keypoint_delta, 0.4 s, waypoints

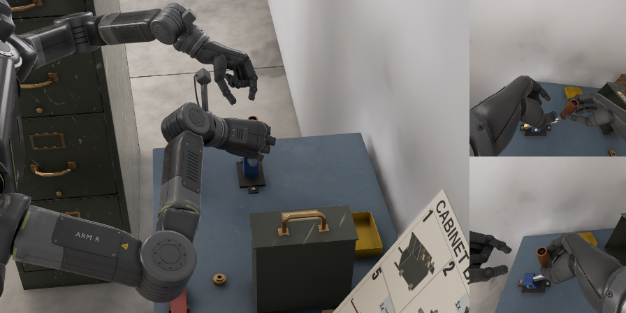R 7 1003 1299, 12 70 70, 98 1 -17, 19, tips 14 30 124, 21 64 126, 3 64 125, -12 59 122, -28 61 110. L -14 955 1374, 25 67 -70, -94 0 -34, 15, tips 15 -25 124, 15 -68 125, 6 -44 74, -10 -40 66, -22 -39 60. Base. Camera 1185, -2 63 77, 100 3 0

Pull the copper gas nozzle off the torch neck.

R499479497517498500486498505t506531487i499481493m501490496r500500500l500500500 L499499500496501498505501501t500500501i500500500m500500500r500500500l501500499 B500500500
